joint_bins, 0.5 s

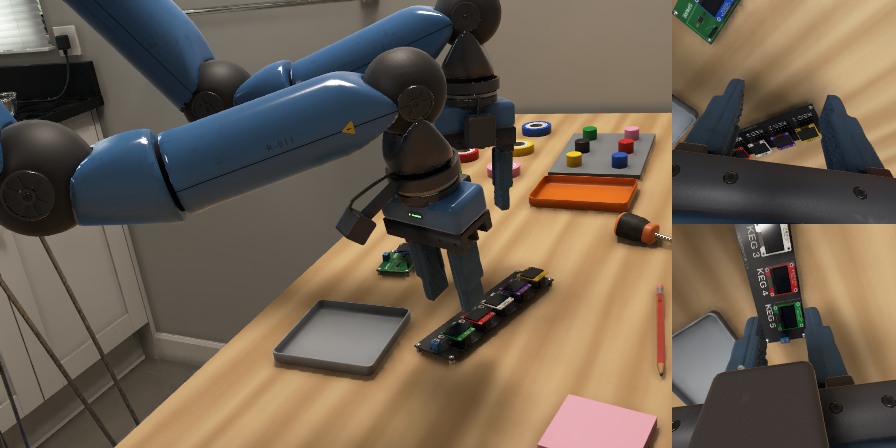R joints -27 36 64 7 -91 -34, 598 82 68, 9 18 -98, 88 -47 0, 35. L joints 7 30 79 4 -111 -70, 594 264 91, -4 -7 -100, 90 43 -6, 64. Torso joints 728. Camera 734 -580 433, -33 86 -38, 94 30 -14

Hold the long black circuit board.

127 128 126 128 131 127 95 119 139 106 133 137 66 165 128
